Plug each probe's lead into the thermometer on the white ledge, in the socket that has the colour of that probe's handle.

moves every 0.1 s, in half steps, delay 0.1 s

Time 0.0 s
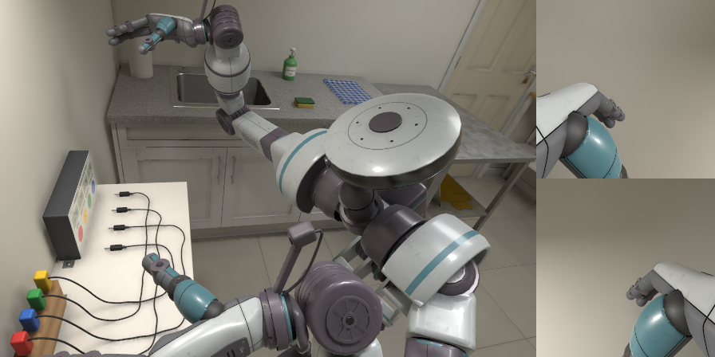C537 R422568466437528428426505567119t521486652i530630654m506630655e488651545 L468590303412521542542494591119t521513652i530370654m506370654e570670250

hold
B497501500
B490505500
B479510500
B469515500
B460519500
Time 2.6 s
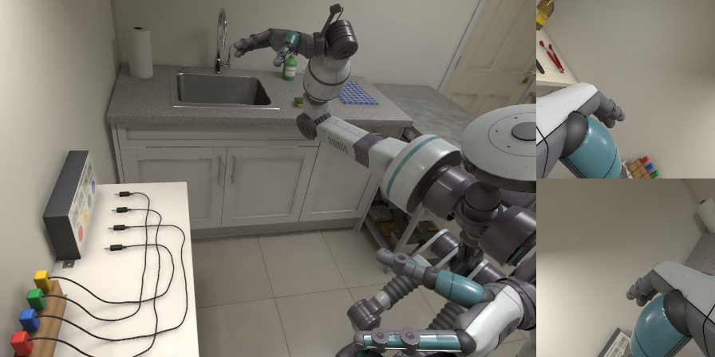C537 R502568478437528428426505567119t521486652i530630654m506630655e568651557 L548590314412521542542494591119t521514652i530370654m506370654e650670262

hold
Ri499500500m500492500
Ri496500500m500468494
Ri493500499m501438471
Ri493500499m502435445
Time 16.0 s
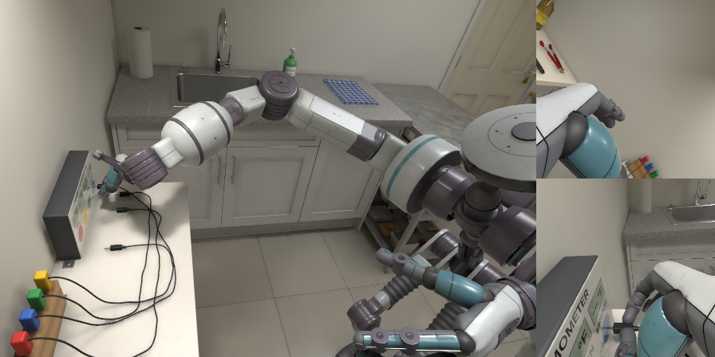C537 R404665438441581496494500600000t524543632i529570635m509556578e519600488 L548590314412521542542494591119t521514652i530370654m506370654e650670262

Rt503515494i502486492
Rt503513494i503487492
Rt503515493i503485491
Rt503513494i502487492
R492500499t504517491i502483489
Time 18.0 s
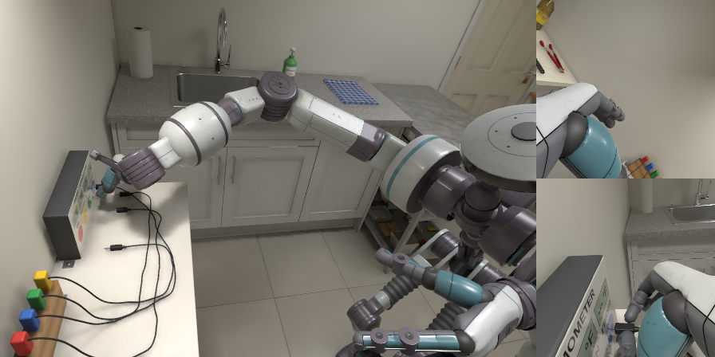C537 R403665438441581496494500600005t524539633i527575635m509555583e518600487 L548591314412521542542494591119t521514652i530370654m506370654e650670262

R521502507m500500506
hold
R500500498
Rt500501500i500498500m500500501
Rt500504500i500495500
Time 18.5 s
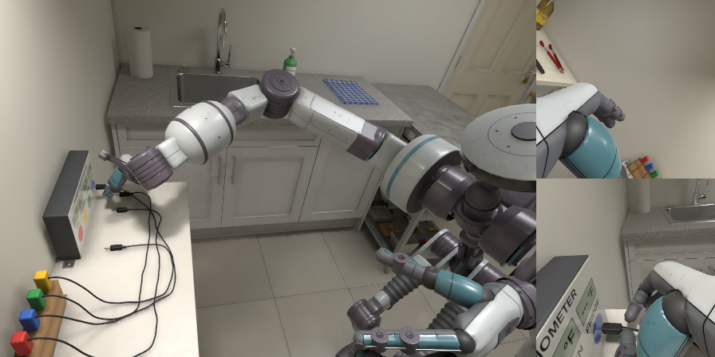C537 R407665439441581496494500600003t524541633i527575635m509554592e520599491 L548590314412521542542494591119t521514652i530370654m506370654e650670262

hold
Rt500504500i501495500
Rt500498500i501495500
Ri501495500
Rt500499500i499500500
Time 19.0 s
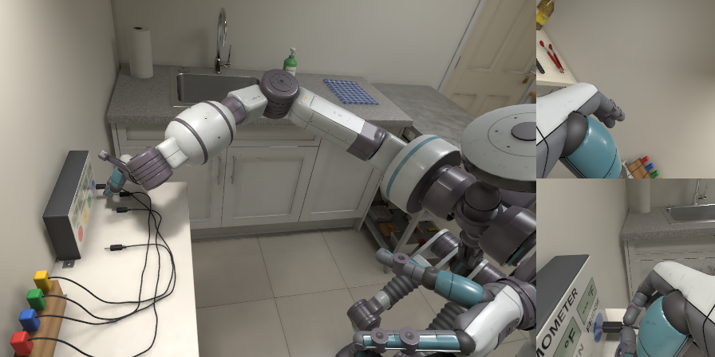C537 R407665439441581496494500600000t524544633i528569635m509554593e520599491 L548590314412521542542494591119t521514652i530370654m506370654e650670262

Rt501511496i501492495m500500498
Rt503522490i504484489m500499496
Rt504527485i505478484
Rm500500496
R494502499t505527484i506475482m500500496
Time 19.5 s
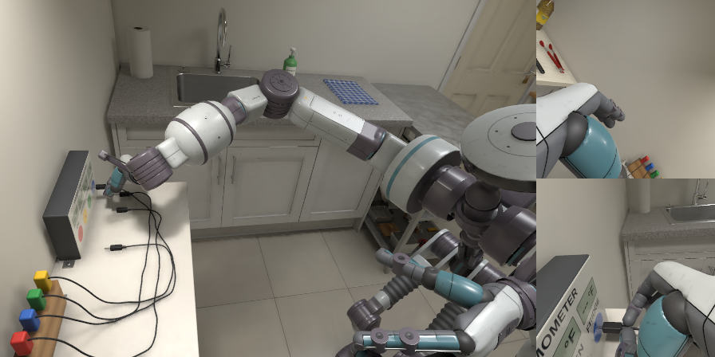C537 R407665439441581496494500600000t524544633i527568636m509553589e520599491 L548590314412521542542494591119t521514652i530370654m506370654e650670262

R488502496m500500496
R482502495t505527484i506475482m500500496
R479502493m500500496
R475502492
R473506492m500500496
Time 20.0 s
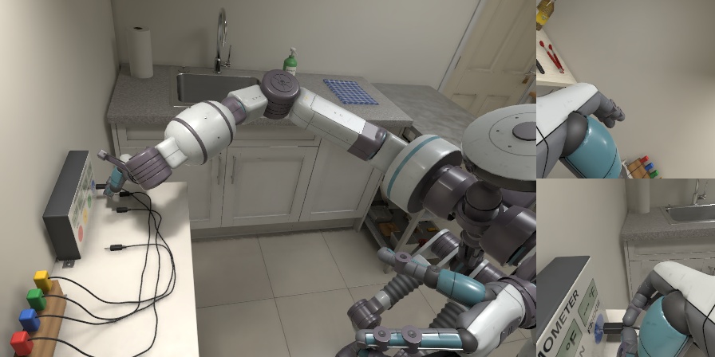C537 R406665439441581496494500600000t522545633i527569637m509554583e519600489 L549590315412521542542494591119t521514652i530370654m506370654e650670262

R475506492
hold
R484508496t508526485i506473480m500502499
R494508499
R494508499500498498500
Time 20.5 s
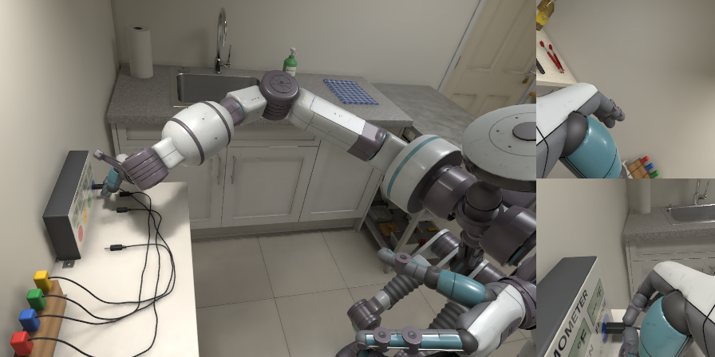C537 R404664438441580496494500600000t520546633i527570637m509554579e519600488 L549590314412521542542494591119t521514652i530370654m506370654e650670262

hold
hold
R496508499
R500508500t505520489i504479486
Rt501507497i501492496
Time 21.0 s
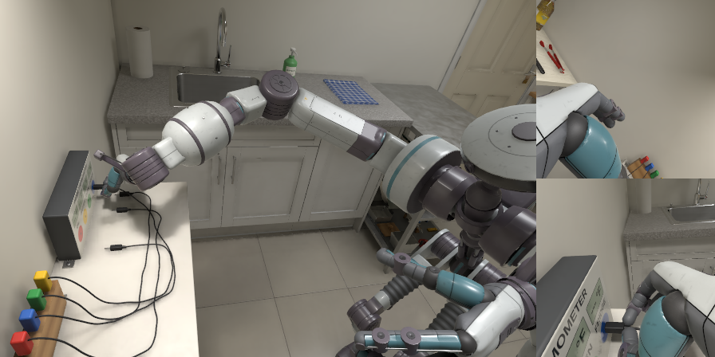C537 R405665438441581496494500600000t522546633i527570637m509556579e519599488 L549590314412521542542494591119t521514652i530370654m506370654e650670262

R500506502t499500500i500501500e499506504
R502506502t499499500e499508506
R504506503t499498500i500502500
R506504501
R510498501t500496500i499504500m500499502
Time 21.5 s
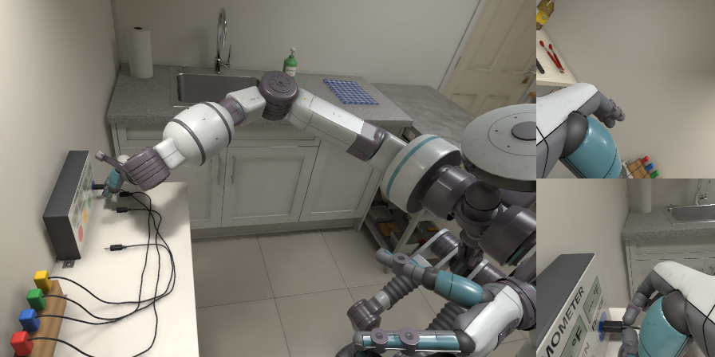C537 R405666439441581496493500600000t521544633i527571637m509556579e519600490 L548591314412521542542494591119t521514652i530370654m506370654e650670262

R522482503t502494500i499507499m500499507
R536470499t502492500i499508498m500500507
R550470477t502494500m500500508
R554480451t502498500m500500507
R549490429t501500500m500499506
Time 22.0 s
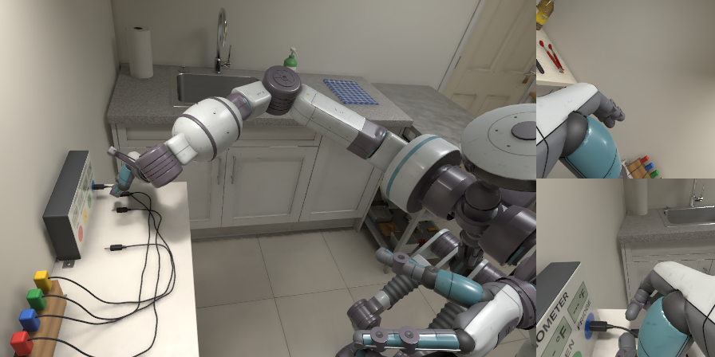C537 R414660436441581496493501600010t523536633i526579635m509555588e521598494 L548590315412521542542494591119t521514652i530370654m506370654e650670262

R542498421
R541502419
R542502421500498500500
R544500422
R542502423e489500450
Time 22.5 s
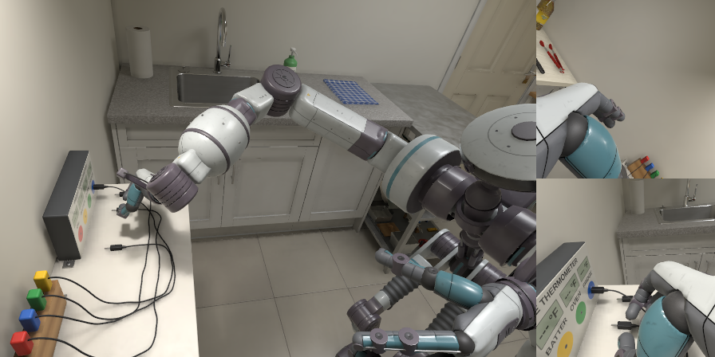C537 R426660416441580496493500600010t524537633i526580635m509554592e519594484 L548591314412521542542494591119t521514652i530370654m506370654e650670262

R540508423
R535518426
R525524441
R516528460
R507518479
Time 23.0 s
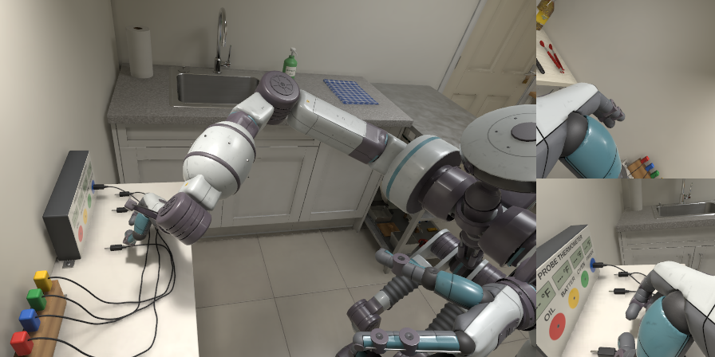C537 R435663397441580496493500600010t524537633i526580635m509554592e517594470 L548591314412521542542494591119t521514652i530370654m506370654e650670262

hold
hold
hold
R486512498
R475528494
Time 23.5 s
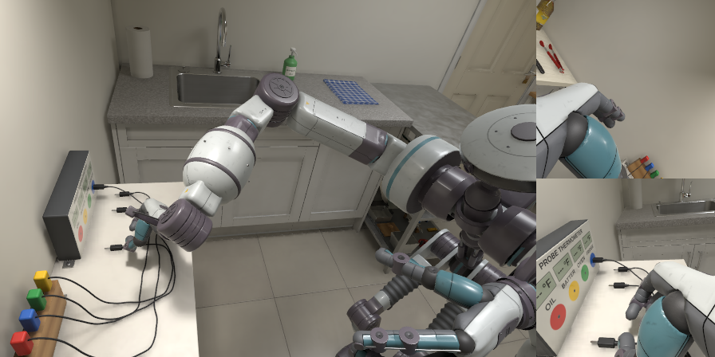C537 R435665396441580495492500600010t524537633i526580635m509554592e516595468 L548590314412521542542494591119t521514652i530370654m506370654e650670262

R471540494500498498500
R472540496
R478536497e491530491
R486526498e491532495
R494516499
